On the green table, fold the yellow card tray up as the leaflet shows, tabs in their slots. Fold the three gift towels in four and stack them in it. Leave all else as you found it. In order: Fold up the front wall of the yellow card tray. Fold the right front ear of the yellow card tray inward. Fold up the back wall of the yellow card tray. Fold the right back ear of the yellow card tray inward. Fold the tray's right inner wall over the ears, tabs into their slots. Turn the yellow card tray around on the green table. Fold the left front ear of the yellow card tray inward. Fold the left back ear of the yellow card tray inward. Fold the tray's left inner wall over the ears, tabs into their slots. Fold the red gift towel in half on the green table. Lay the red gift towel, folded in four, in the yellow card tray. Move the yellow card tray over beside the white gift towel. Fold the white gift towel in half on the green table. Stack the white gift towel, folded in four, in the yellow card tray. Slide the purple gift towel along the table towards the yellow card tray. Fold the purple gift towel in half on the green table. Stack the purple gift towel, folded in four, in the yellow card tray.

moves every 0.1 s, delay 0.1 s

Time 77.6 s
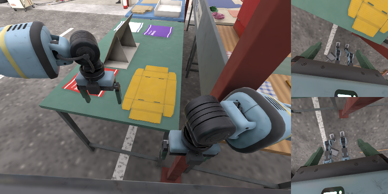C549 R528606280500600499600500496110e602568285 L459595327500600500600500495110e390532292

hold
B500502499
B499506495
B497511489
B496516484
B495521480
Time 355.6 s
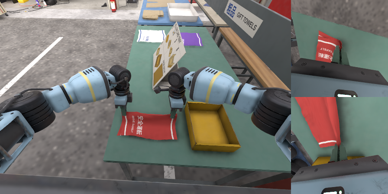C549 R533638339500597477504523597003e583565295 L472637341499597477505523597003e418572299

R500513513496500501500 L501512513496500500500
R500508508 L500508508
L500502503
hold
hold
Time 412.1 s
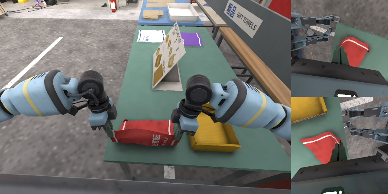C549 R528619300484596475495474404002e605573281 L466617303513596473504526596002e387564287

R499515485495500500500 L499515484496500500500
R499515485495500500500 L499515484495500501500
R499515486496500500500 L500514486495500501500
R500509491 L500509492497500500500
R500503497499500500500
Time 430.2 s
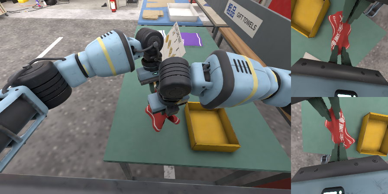C549 R517598319502596526594490532003e592550295 L511597338517597485406511468012e436553306

R522496508500490496500 L514495505500490496500
R521497508500490496500 L514496504500490496500
R521498507499490495500 L514496503500490496500
R522498507500490495500 L515496503500490496500
R522497508500490496500 L515497503501490496500
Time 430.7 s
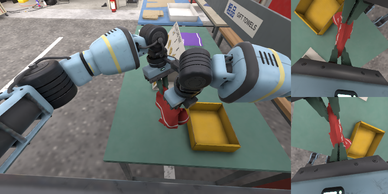C549 R529596323503596526585484550003e602546291 L519594340526596488415517450012e440552305

R521497508500490496500 L515497503501491496500
R522498508500490496500 L516497503500491495500
R522498507500490495500 L516497503500490496500
R522498507500491495500 L516498503500490496500
R522498507501491496500 L517497503501490496500
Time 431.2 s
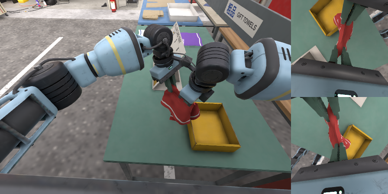C549 R541594327506596527573477565003e610544286 L528592341535594494427523436012e443553305

R523499508500490496500e514494489 L517498503501490496500
R523499507500490495500 L516498503500490496500
R522499507500490495500 L516499503500490495500
R521500507500490496500 L516499504501490496500
R522500507500490496500 L516498504501490496500
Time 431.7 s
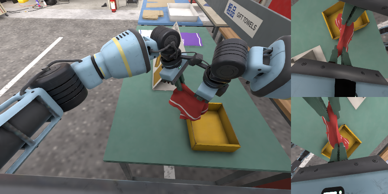C549 R553593332508595529557472577003e617542280 L537592343543590502443529423011e446554305

R522500507501490496500 L516498504501490496500
R522501507501490496500 L516500503502490497500
R521502508501490497500 L516500503502490498500
R521503508502490497500 L516500503502490498500
R522503507502490497500 L517500503502490497500
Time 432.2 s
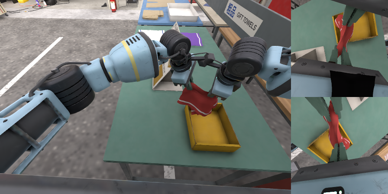C549 R564593336507594533540467586003e623542274 L546591344547587512460533415011e452554304

R521503507502490497500 L516501502503490497500
R521503507502490497500 L517502501503489498500
R521504507502490497500 L517502501502489498500
R522504508502491497500e508498489 L517502500502490497500
R521504508502490497500 L517503500502490497500
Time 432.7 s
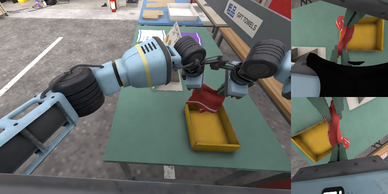C549 R575595340505592538521462590003e629543267 L556592345547584525479538410011e459555302

R519504507501491497500 L516503501502490498500
R513503505501495498500 L510501500502494499500
hold
R501501500500500499500
hold
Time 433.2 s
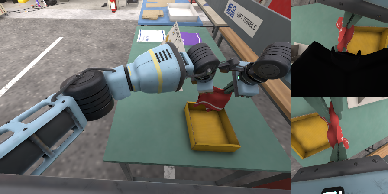C549 R583596343502591541508459591003e632543263 L563593345547582534493541409011e465555300

hold
hold
R501500500
hold
hold
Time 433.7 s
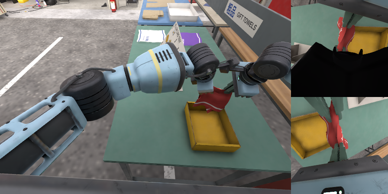C549 R583596343503591540508460591003e632543263 L563593345547582533493541409011e465555300

hold
R501501500
hold
hold
hold
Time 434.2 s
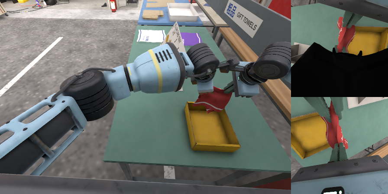C549 R583596343503591540508459591003e632542263 L563593345547582533493541409011e465555300

hold
hold
hold
R500499500 L498498501
R496491499499501498500 L493493499498500499500
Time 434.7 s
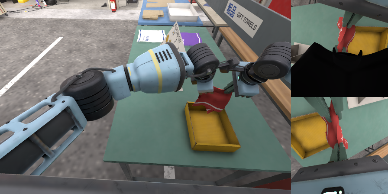C549 R583596343503591540508459591003e632542263 L563593345547582533493541409011e465555300

R491482497497501497500 L488486497497501498500
R487478496497501496500 L485484497497502497500
R486479497497502495500 L484485497496502496500
R483482497496502495500 L483489496496502495500
R481484497496502495500 L481492496496503495500
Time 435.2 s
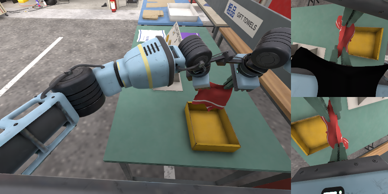C549 R578587341508593537507463592003e628539268 L558587343551581529493537407011e458555302

R479487497496502494500 L479496496496503494500
R477489497497502494500 L478497496496502493500
R477491497497502494500e478488520 L479499497497502493500
R477491497497502493500 L480500497497503493500
R477492498496502493500 L480500497496503492500
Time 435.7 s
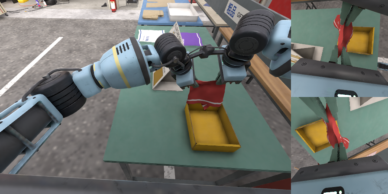C549 R566580340519593530507468595003e618534278 L547585341562576521494532405011e442560304

R477495498496502493500 L479501497496502492500
R477495498497501493500 L480501497497502492500
R477495497497501493500e471485516 L482502497497502492500
R479496497497501493500e471480513 L484503497497502492500
R481496498497501493500e471480511 L485503497497502492500
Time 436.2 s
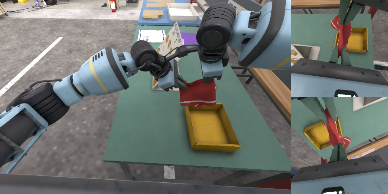C549 R553577339532592523506473596003e603528289 L537585340573566514494527404011e428568302

R482498498497501493500e471481509 L487503497497502492500
R483499497497501493500e471483508 L489505497496502492500
R484498497497501494500e472483506 L490504496496502491500
R485500497496501494500e472485505 L490505496497502491500
R485499498497501494500e472484503 L490503497497502491500
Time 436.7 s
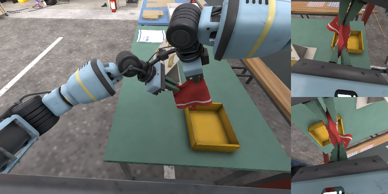C549 R544576337545588517506478597003e588518293 L530587338583555507494521402011e419577297

R486499498497501494500e470484502 L491503497497501492500
R486499498497501493500e471487501 L492504497497501492500
R487499498497501493500e470490501 L493503497498502491495
R488500497497500494500e473493501 L493504497497502491500
R488499498497500494500e475495500 L494502497497501492500
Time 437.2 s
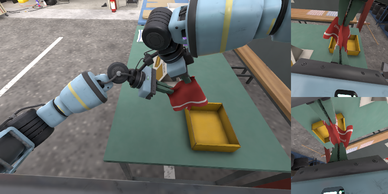C549 R536575336556582511505483598003e571511295 L525589337591541502495517402004e413585291

R489500498497501494500e477500501 L495503497497501492500
R490499498498501494500 L495502498498501491500
R491501497497500494500 L496504497497501491500
R491500498497500494500e479500499 L498502498497501492500
R492500498498500494500e478498498 L499501497497501492500
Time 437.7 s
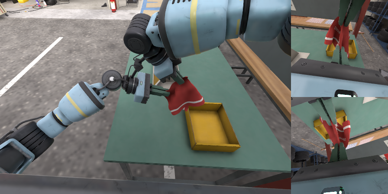C549 R530575335565576507505487599003e559511295 L522591335597525499495513401003e412593285

R493499498498500495500e481499498 L499501497498500492500
R496500498498500497500e489499498 L499501498499500495500
L500500500
R501501500
R501500500500500500500
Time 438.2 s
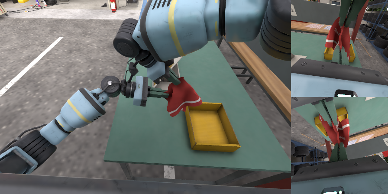C549 R527575334570571504504490599003e551510294 L521591334599515497496510401003e414597281

hold
hold
hold
hold
hold
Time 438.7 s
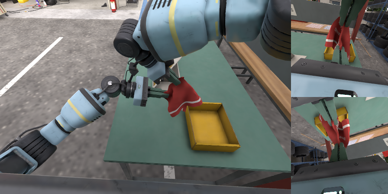C549 R527575334570571504504490599003e551510294 L521591334599515497496510401003e414597281

hold
hold
hold
hold
hold
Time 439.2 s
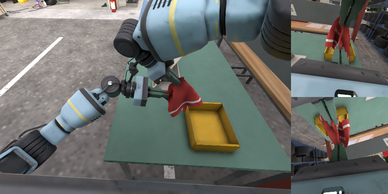C549 R527575334570571504504490599003e551510294 L521591334599515497496510401003e414597281

L500500500500500499537
hold
hold
hold
hold
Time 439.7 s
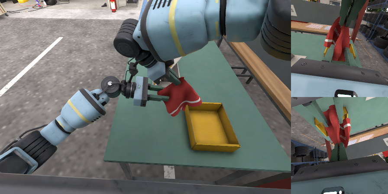C549 R527575334570571504504490599003e551510294 L521591334599514497496511401039e414598281

hold
L493499500500500500504
L481497501
L473499500
L472506496
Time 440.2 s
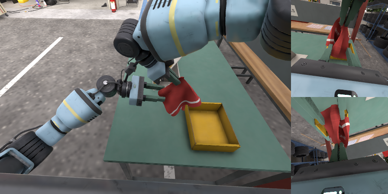C549 R527575334570571504504490599003e551510294 L516591335599514497496511401044e411597280

L477515493
L483522492
L490519493
L496509497
L499502499
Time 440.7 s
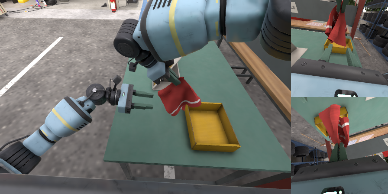C549 R527575334570571504504490599003e551510294 L506599331599514497496511401044e403600273

hold
L500500500
hold
hold
hold
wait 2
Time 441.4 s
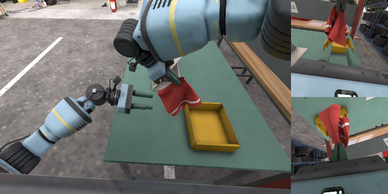C549 R527575334570571504504490599003e551510294 L506599331599514497496511401044e403600273

hold
L504508495498500498497
L509516490496500496492
L512518488496500494500
L513516489496500494495
L515515491496501494500
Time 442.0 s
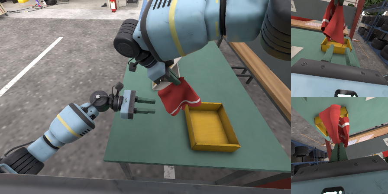C549 R527575334570571504504490599003e551510294 L509604328600508497496507400036e406605269

L517511492496501493496
L519507493496500495500
L521504494497500497500
L523501496499500498500
L524501498500500499497
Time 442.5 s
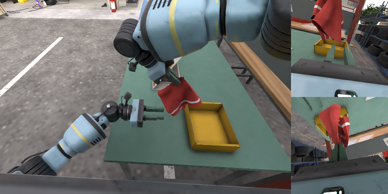C549 R527575334570571504504490599003e551510294 L519609324600498496496500400027e415610266

L525500500
L523500501
L514501500
hold
hold
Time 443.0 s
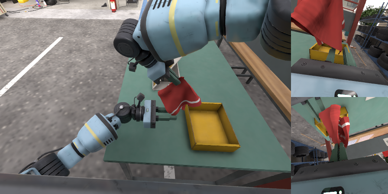C549 R527575334570571504504490599003e551510294 L531609323600497495495500400024e424611268

L499500500500500500476
hold
hold
hold
hold
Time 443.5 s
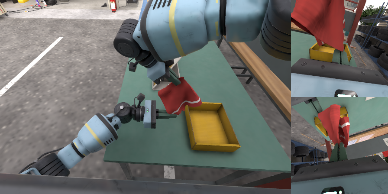C549 R527575334570571504504490599003e551510294 L531610323600497495495500400002e424611268

hold
hold
hold
hold
hold
hold
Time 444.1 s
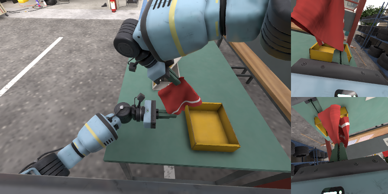C549 R527575334570571504504490599003e551510294 L531610323600497495495500400002e424611268

hold
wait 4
R500500500500499506500 L486494501500500502500
R501500500501499512500 L472489502500500503500
R501499500501499514500 L467486502500500503500
R500500500500498514500 L469484502500500503500e473493499
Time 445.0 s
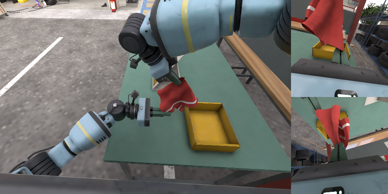C549 R528575334561579506505489599003e556509294 L523607324600500496496500400002e418609269

R500500500500498514500 L470481504501500504500
R499501500500499514500 L472480504502500505500
R497501500501499514500 L474477504503500506500
R496502500501499514500e522499497 L476476505504500508500
R497502501500498514500 L478474506505500509500
